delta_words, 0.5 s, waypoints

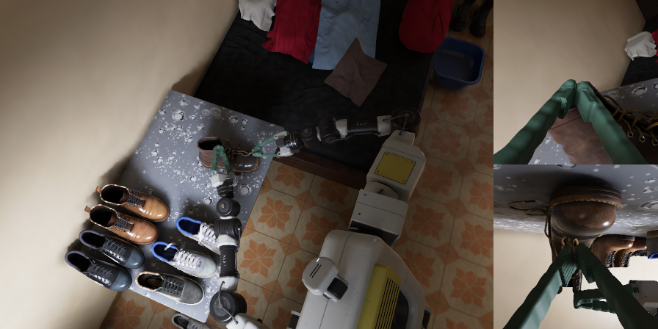R -16 1447 647, -90 44 -6, 16 19 -97, 1. L -165 1352 622, -18 -4 98, 69 71 15, 0. Camera 1540, -3 93 38, 100 4 0

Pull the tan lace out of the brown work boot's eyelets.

R left 1 down 3 near 1 tipnear 1 cw 1 tipright 1 open 11 L right 1 down 10 away 1 tipnear 1 open 1
